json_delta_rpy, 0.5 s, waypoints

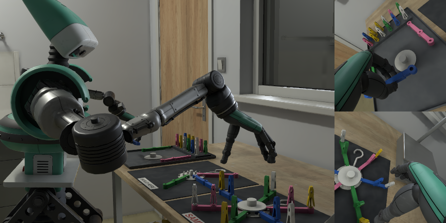R 524 -285 187, 0 0 -100, 100 0 0, 96, tips 15 -12 123, 21 106 124, 4 106 125, -13 107 122, -28 104 102. L 277 508 88, 1 0 -100, -95 -31 -1, 9, tips 15 -34 124, 24 -58 126, 6 -59 125, -10 -41 58, -21 -41 53. Base. Camera 187 -1243 441, 14 98 -13, 99 -14 -2

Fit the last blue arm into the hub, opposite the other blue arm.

{"right": {"position": {"x": 0.0, "y": 0.0, "z": -0.6}}, "left": {"position": {"x": 58.8, "y": -84.3, "z": 35.3}, "rotation": {"roll": 0.0, "pitch": 0.0, "yaw": -1.2}, "grip": 0.00, "thumb": {"thumb_x": 1.4, "thumb_y": -11.8, "thumb_z": -3.6}, "index": {"index_x": -1.2, "index_y": 5.9, "index_z": -2.1}, "middle": {"middle_x": -0.3, "middle_y": 5.6, "middle_z": -2.2}, "ring": {"ring_x": -0.9, "ring_y": -1.7, "ring_z": -2.4}, "little": {"little_x": 0.0, "little_y": -0.9, "little_z": -1.9}}, "base": {"forward": 0.1, "left": 0.0, "turn_left": 0.0}}
